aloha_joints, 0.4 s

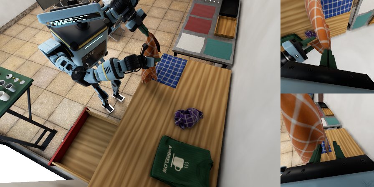R joints 120 8 -71 52 119 -61 -63, 642 90 1210, 13 85 -51, 94 5 32, 37. L joints 156 19 -94 83 87 -102 -137, 553 127 1328, 60 26 -75, 11 91 41, 2. Torso joints 436. Base. Camera 978 -432 1852, -35 37 -86, 78 62 -5
[2.726, 0.336, -1.639, 1.448, 1.524, -1.774, -2.388, 0.02, 2.091, 0.135, -1.246, 0.908, 2.082, -1.071, -1.094, 0.34, 0.436, 0.000, 0.000, 0.000]

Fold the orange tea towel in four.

[2.726, 0.336, -1.639, 1.448, 1.523, -1.774, -2.389, 0.00, 2.091, 0.135, -1.246, 0.907, 2.082, -1.071, -1.093, 0.25, 0.436, 0.000, 0.000, 0.000]
